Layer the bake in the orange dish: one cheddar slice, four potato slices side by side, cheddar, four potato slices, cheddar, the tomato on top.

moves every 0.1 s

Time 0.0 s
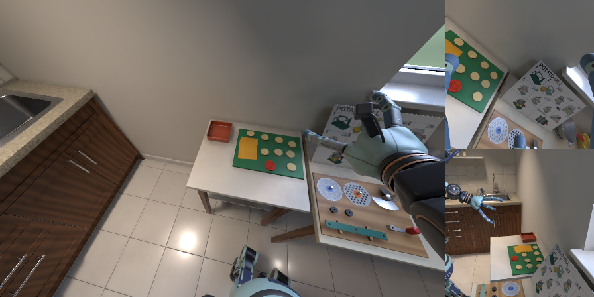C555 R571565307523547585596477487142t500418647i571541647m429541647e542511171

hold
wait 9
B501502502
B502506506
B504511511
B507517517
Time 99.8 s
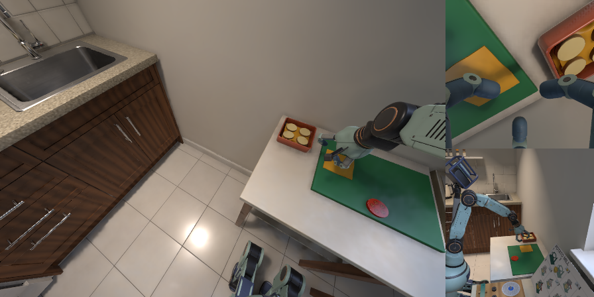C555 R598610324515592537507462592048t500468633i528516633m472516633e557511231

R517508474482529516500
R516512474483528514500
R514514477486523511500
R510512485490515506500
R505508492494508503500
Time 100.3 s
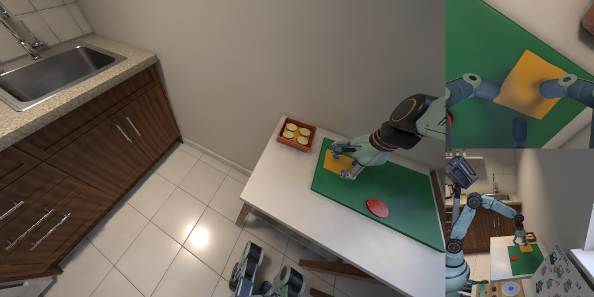C555 R605616312505599509549490587048t500468633i528516633m472516633e563516238

hold
R501501499499500500500
R500500500
hold
R500502501t500504500i496498500m504498500
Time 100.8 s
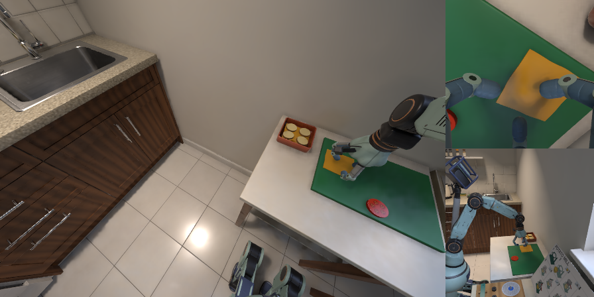C555 R605616312505600507550492586048t500468633i528516633m472516633e563516239

R501507501499501501500
R501513501497502502500i496497500m505497500
R501516501496502502500t500502499i499499499m501499499
R501517501497502502500t500504499i496498498m503498498
R501514501498502501500t500503500i497499500m502499500
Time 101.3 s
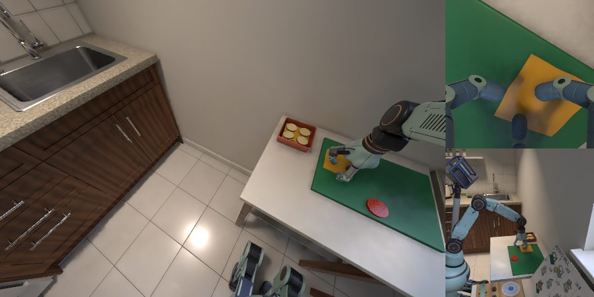C555 R606624312501600502553498585036t500474632i522513632m477513632e566520244

R501511500499501501500t500501499i497499499m503499499
R500508500t500503499i496497498m505497498
R500506500t500499500i499499500m501499500
Rt500502500i497498499m503498499
Rt500500501i502501502m498501502
Rt500500501m498502502
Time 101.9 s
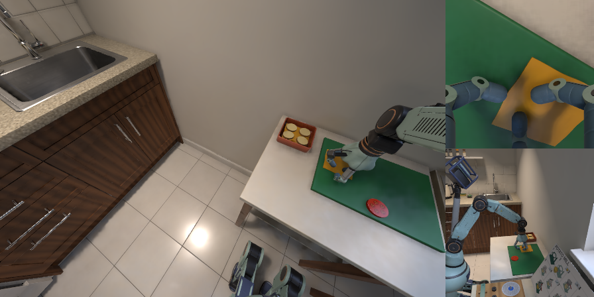C555 R606626312501600502553498585029t500476632i519511631m481511631e567521246

Rm497502503
Rt500511501i491495502m509495502
R500502500499500500500t500512500i491495501m509495501
Rt500503500i498499500m503499500
R499504500499500501500t500502498i496498497m505498497
Rt500504497i493496496m507496496
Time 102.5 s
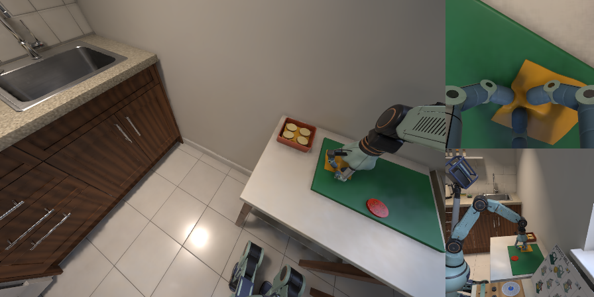C555 R606626313501600501553499585017t500484633i514508632m485508632e567521246

Rt500506497i492495496m509495496
R500502499499500501500m507496497
R500501500
R500501500499500500500t500503499i496498499m504498499
hold
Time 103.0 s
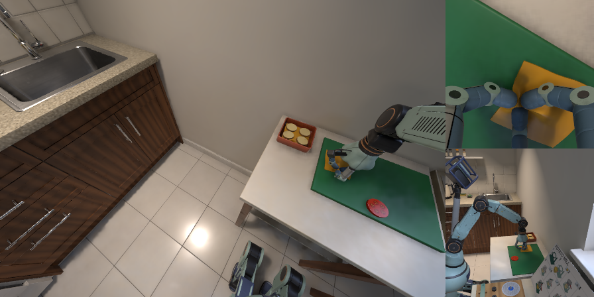C555 R606627313500600500553500584006t500488631i509505629m491505630e568522247

Rt500503499
Rt500504499i495498498m504497498
Rm505497498
hold
Rt500504498i495497497m505497497
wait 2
R500498501i495498498m504497498
R501493502t500502499i496498499
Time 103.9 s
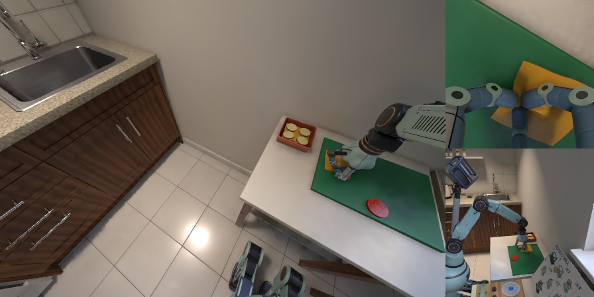C555 R606626313500600499553500585004t500490631i509505631m491505631e568522247

R502486502503500498500m503498498
R502480503508500494500m503498498
R503470504515500490500i497498498
R503462506521500488500
R502458507523500487500
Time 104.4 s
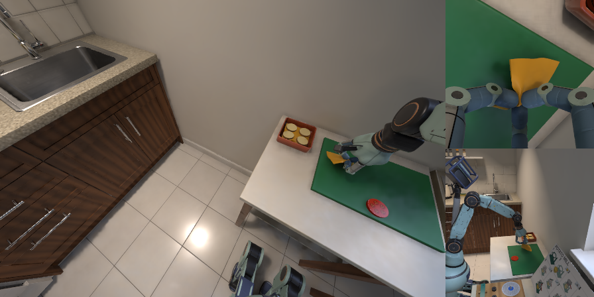C555 R608611316515596524551471581004t500490631i509505632m492505631e561514235

R499458511523500488500
R490464521520500493500m502499499
R480473532514499498500
R472486540505499504500t500502500
R466495544496499508500
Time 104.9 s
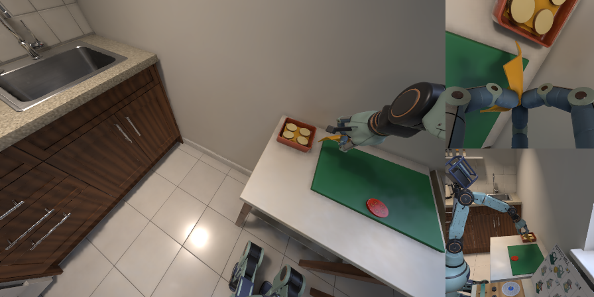C555 R598596332520587546549451572004t500490632i508505632m492505631e555510227

R463500547486499511500
R463501546480500512500
R467502542476500511500t500502499m503498499
R473501535476500509500
R481501525480500507500
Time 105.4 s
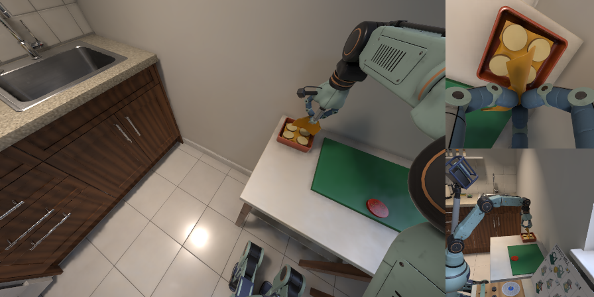C555 R582596351504599513555487583004t500490632i508505632m492505632e560528259

R489501515487500504500
R495500506493500502500
hold
hold
hold
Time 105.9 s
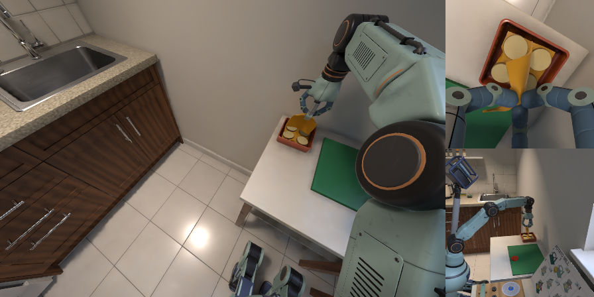C555 R578597355500600500555500583003t500490632i508505631m492505632e560540271

hold
hold
hold
hold
hold
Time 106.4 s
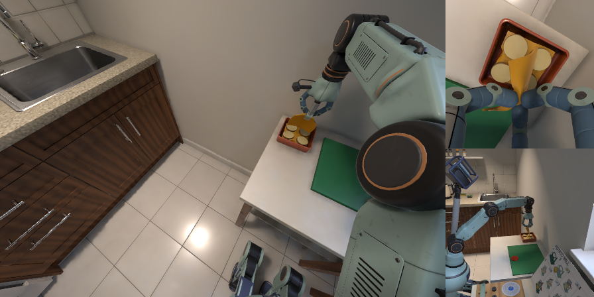C555 R579597355500600500555500583003t500490632i508505631m492505632e560540270

hold
hold
hold
hold
R501504503
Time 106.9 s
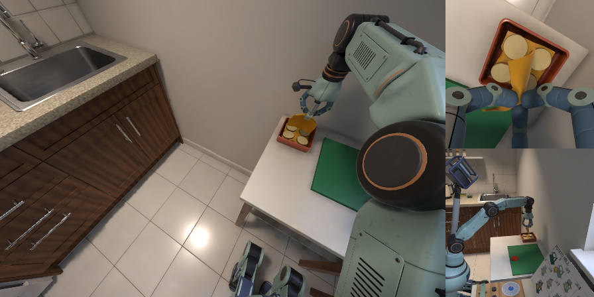C555 R579597355500600500555500583003t500490632i508505631m492505632e560540270

R503510506
R505519508
R504524507
R499524499
R495521491
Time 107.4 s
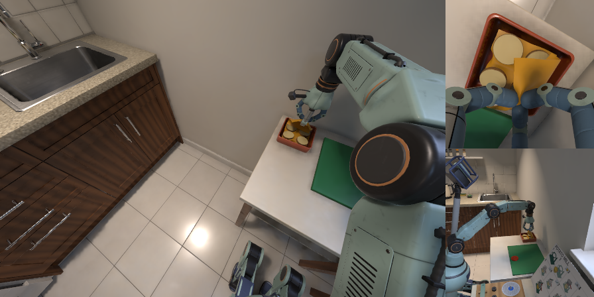C555 R579608356500600500555501583003t500490632i508505631m492505632e561543272

R493518488
R494518490
R495518492
R496517493
R497514494
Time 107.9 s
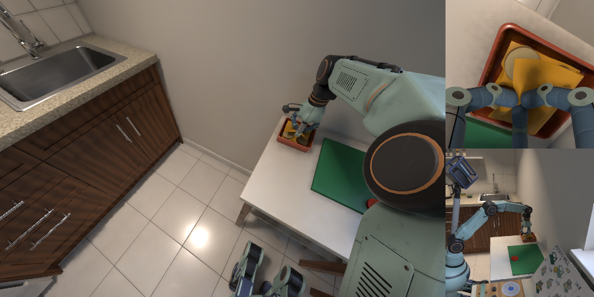C555 R577616352500600500555500583003t500490632i508505631m492505632e560537269

R498511495
R499506497
hold
R500500500
hold
Ri498498499
Rt500497500i503501500m497501500
Rt500486502i512507501m487507501
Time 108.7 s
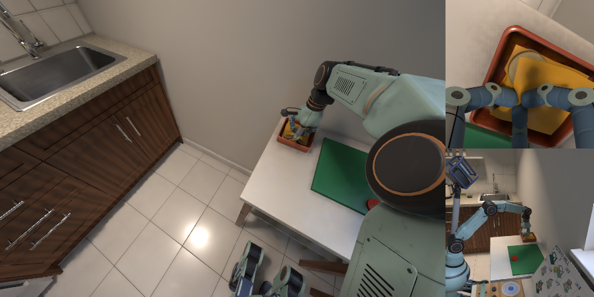C555 R576620351500600500555500583007t500488633i510506631m491505632e560537268

Rt500480500i518510501m481511501
Rt500483500i516509501
Rm490506500
hold
hold
hold
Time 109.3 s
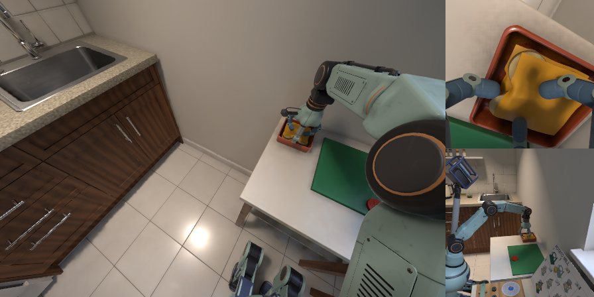C555 R576620351500600500555500583048t500468633i527516633m472516633e560537268

hold
R500499500
hold
R500498500
R500494500
R501488499501500500500
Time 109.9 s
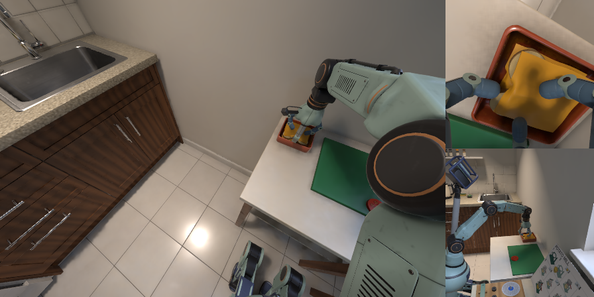C555 R576618351500600500555500583048t500468633i527516633m472516633e560536268

R505479492505500500500
R511474482510499499500
R521480466516495495500
R528491454521492492500
R532497446522489488500
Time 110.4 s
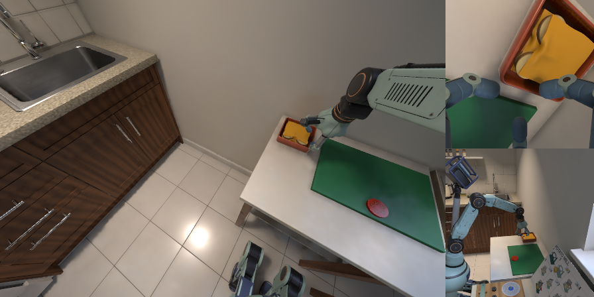C555 R587609335507596528547472584048t500468633i527516633m472516633e559518245

R533500443521488483500
R533502443514488481500
R533501444505488482500
R535501445494488486500
R536501446485488490500
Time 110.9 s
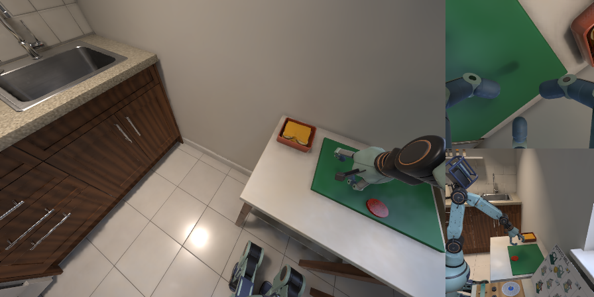C555 R606608305525587543515453587048t500468633i527516633m472516633e551507218

R536504449478489497500
R534508453474490505500
R531513459474491511500
R526518466477492514500
R518518477482495512500
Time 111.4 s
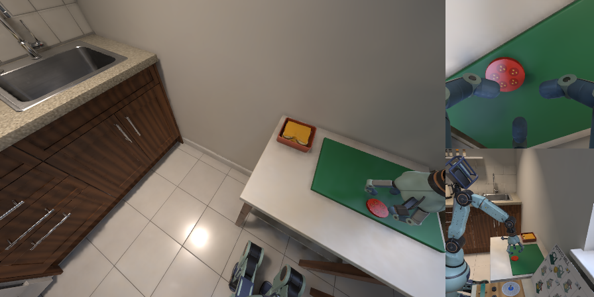C555 R620613283509599511501489599048t500468633i527516633m472516633e558510225

R510515487488497509500
R504508495494499505500
hold
hold
hold
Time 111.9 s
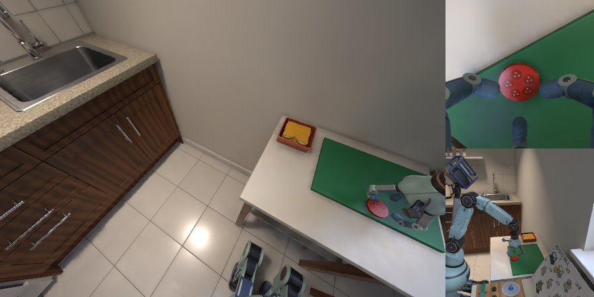C555 R622617280500600500499500600048t500468633i527516633m472516633e564513230

R500504500499497500500t500498504i505503507m495503507
R499508499499495500500t500495506
R499510499500493500500
R499510499500493500500
R499510499t500498501
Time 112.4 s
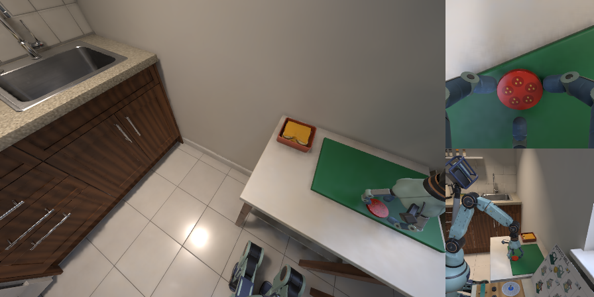C555 R622622279500600499489501599059t500463639i533519640m467519640e566513231

R500509500500499500500t500500499
R500509500t500500499
R500509500t500500501
R500509500t500499501
R500510500
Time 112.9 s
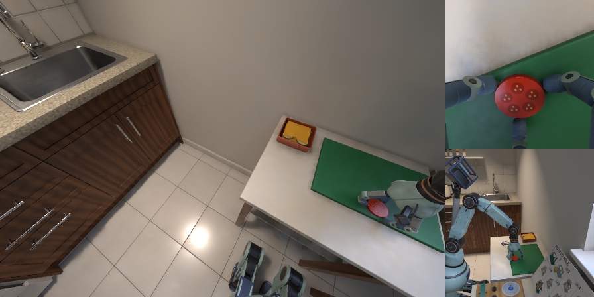C555 R622625279500600500489500599059t500463639i533518639m467519639e567514232

R500510500i500501501
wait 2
Rt500499502m501500501
Rt500498502i500501502
hold
R499511500500500501500t500502498i497499498m503498497
R499513500499500501500t500502500i496498499m504497499
R500515500499500501500t500503500i496497499m504498499
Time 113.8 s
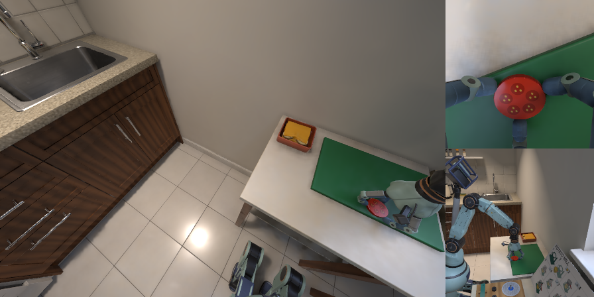C555 R622625280500600499489501599055t500464636i531518636m469518636e568515233

R500514500t500503500i497497500m503498500
R500515500500500501500i497498500
Rt500503500i497498500m503498500
Rt500503500i497499500
Ri498499500m502499500
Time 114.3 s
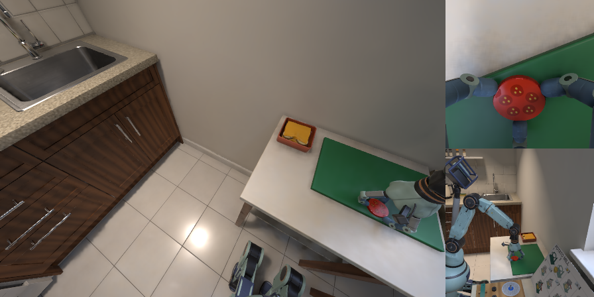C555 R622626280500600499488501599052t500465634i529517634m470517634e568515233

Rt500502500
Ri499499500m502499500
Rt500503500
Ri498499500
hold
R499510500
R499508500
R499506500
R499505500m502499501
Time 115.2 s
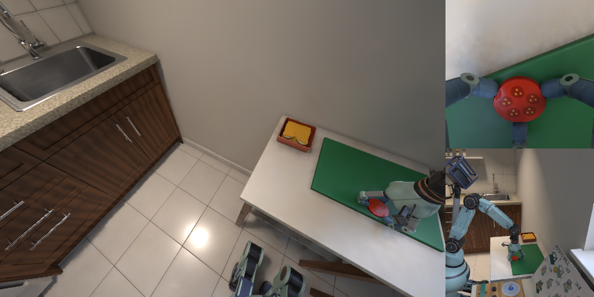C555 R622626279500600499488501599052t500466633i529517633m470517633e568515233

R499503500
R499501500t500502500
R499500500
R499499500
R500497500
R500495500
R500493500
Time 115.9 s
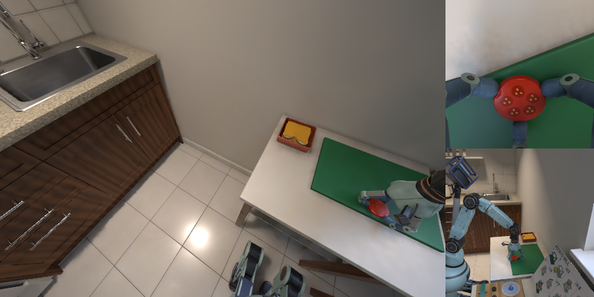C555 R622625279499600499488501599052t500466634i529517634m470518634e567514232

R500491500
R500491500
R500492500
R500493500
hold
